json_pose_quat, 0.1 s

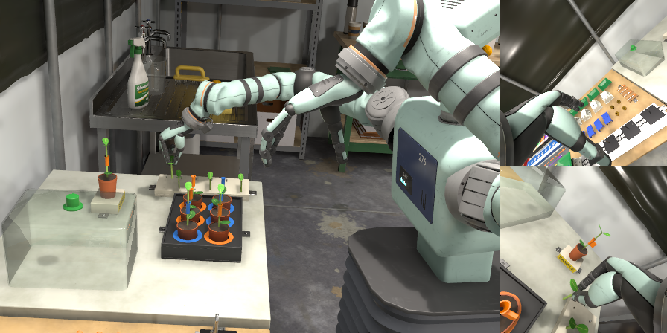R 577 -395 125, 0 0 -100, 98 -17 0, 0, tips 13 31 105, 14 44 106, 6 37 60. L 409 303 434, 0 0 -100, -100 0 0, 81, tips 13 10 103, 18 -89 104, 3 -90 105. Base. Camera 584 955 704, -14 -91 -40, -99 13 7
{"right": {"position": [0.577, -0.395, 0.125], "rotation": [0.003, 0.766, 0.642, 0.000], "gripper": 0.000, "thumb": [0.013, 0.031, 0.105], "index": [0.014, 0.044, 0.106], "middle": [0.006, 0.037, 0.060]}, "left": {"position": [0.409, 0.303, 0.434], "rotation": [0.002, 0.707, -0.707, -0.001], "gripper": 0.081, "thumb": [0.013, 0.010, 0.103], "index": [0.018, -0.089, 0.104], "middle": [0.003, -0.090, 0.105]}, "base": [0.000, 0.000, 0.000]}

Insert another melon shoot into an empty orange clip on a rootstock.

{"right": {"position": [0.563, -0.351, 0.145], "rotation": [0.000, 0.766, 0.643, 0.000], "thumb": [0.013, 0.034, 0.104], "index": [0.014, 0.041, 0.105]}}
